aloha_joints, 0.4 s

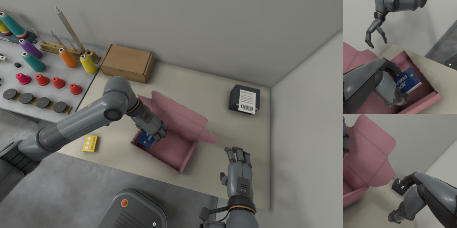R joints 0 36 -20 129 10 -55 28, 559 -183 160, 42 10 -90, 88 22 43, 72, tips 17 2 124, 28 90 125, 6 91 125, -17 91 121. L joints 29 36 -23 108 75 -88 -42, 523 108 111, -1 1 -100, -3 100 1, 51, tips 16 -14 123, 27 -82 125, 6 -82 125, -16 -82 121. Torso joints 608. Base. Camera 410 -21 695, 35 16 -92, 51 -86 5
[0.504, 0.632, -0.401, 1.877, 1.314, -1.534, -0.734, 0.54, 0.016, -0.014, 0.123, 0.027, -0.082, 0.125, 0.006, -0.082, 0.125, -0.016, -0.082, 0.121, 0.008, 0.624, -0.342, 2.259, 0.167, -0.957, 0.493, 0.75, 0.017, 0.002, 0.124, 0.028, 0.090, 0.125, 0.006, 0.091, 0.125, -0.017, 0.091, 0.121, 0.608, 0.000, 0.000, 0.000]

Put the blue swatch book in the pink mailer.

[0.471, 0.545, -0.535, 1.742, 1.191, -1.373, -0.808, 0.38, 0.018, -0.027, 0.122, 0.027, -0.076, 0.125, 0.006, -0.078, 0.124, -0.016, -0.081, 0.121, 0.006, 0.623, -0.342, 2.260, 0.167, -0.955, 0.493, 0.75, 0.017, 0.002, 0.124, 0.027, 0.091, 0.125, 0.006, 0.091, 0.125, -0.017, 0.092, 0.121, 0.608, 0.000, 0.000, 0.000]
